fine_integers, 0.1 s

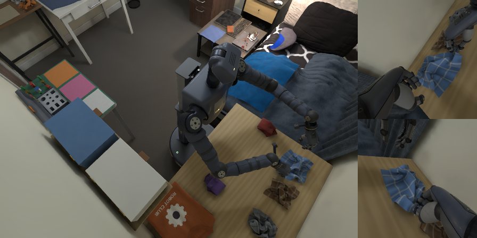R 634 13 32, 8 3 -100, 92 37 9, 0, tips 18 48 121, 19 61 126, 4 52 123, -13 52 122, -28 53 109. L 666 222 98, 2 -1 -100, -85 53 -2, 22, tips 15 -28 124, 21 -66 125, 4 -65 125, -13 -66 122, -28 -68 109. Base. Camera 301 -566 1310, -29 33 -90, 79 62 -3
63389,1287,3216,17271,25618,1094,0,1805,4782,12136,1861,6063,12600,409,5215,12271,-1268,5166,12164,-2769,5345,10927,66555,22211,9819,-15174,27411,-303,2222,1502,-2822,12445,2067,-6554,12497,402,-6534,12488,-1254,-6592,12152,-2763,-6800,10912,0,0,0

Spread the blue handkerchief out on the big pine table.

63388,1288,3216,17269,25620,1093,0,1909,7075,10780,1971,3977,11785,439,4976,12120,-1269,5159,12165,-2762,5340,10928,66562,22164,9708,-14979,27482,-347,2527,1510,-2522,12447,2065,-6863,12499,401,-6825,12484,-1256,-6889,12154,-2759,-7093,10911,4,0,-3
